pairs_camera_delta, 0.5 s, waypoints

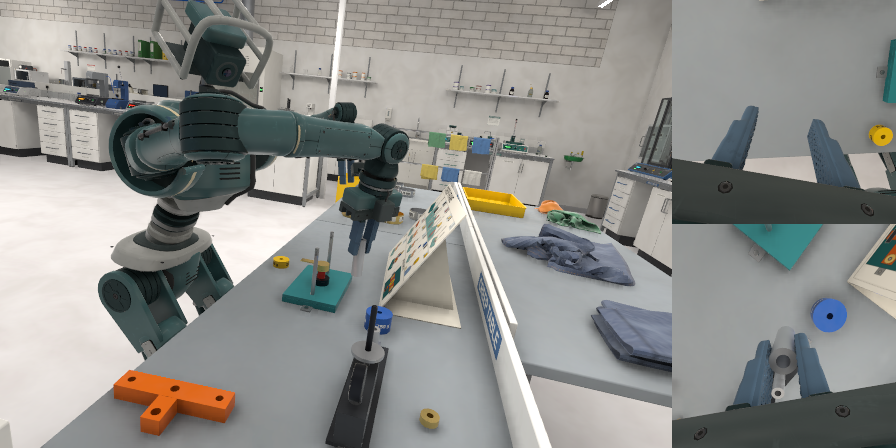R 47 46 775, -20 89 40, 80 -8 59, 21. L 35 -142 1263, 4 98 20, -47 19 -86, 48. Base. Camera 448, 11 -95 -28

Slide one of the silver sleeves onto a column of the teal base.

R: position x=-65 y=-56 z=+86 rotation rx=+2.9 ry=-23.1 rz=-6.1 grip=-9 | L: position x=+0 y=+0 z=+0
